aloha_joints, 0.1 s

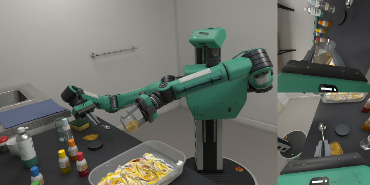R joints -33 69 66 93 -57 101 -61, 390 -612 58, 37 68 -64, 88 -47 1, 7. L joints 118 -20 -104 79 -133 36 -2, 529 -421 122, 56 -74 -37, -23 29 -93, 57. Torso joints 414. Camera 1289 -248 480, -94 -15 -29, -12 99 -10
[2.066, -0.349, -1.819, 1.373, -2.325, 0.625, -0.032, 0.52, -0.585, 1.208, 1.145, 1.627, -1.003, 1.765, -1.067, 0.06, 0.414]

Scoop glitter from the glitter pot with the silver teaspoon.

[2.066, -0.350, -1.819, 1.373, -2.324, 0.625, -0.032, 0.36, -0.583, 1.210, 1.148, 1.625, -1.001, 1.768, -1.065, 0.00, 0.414]
